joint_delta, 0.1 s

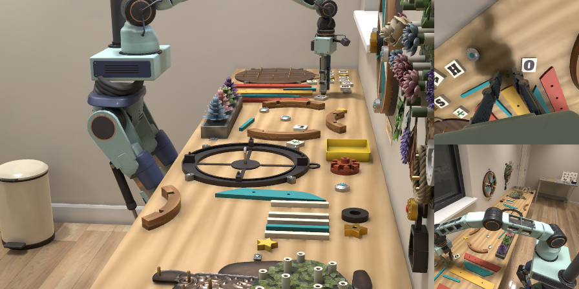R joints -24 68 -12 51 12 63 29, 663 220 841, 0 0 -100, -27 -96 0, 30. Torso joints 372. Base. Camera 631 -2286 1368, -14 95 -29, 99 14 -3

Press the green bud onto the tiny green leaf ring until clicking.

R501510501499501490500500
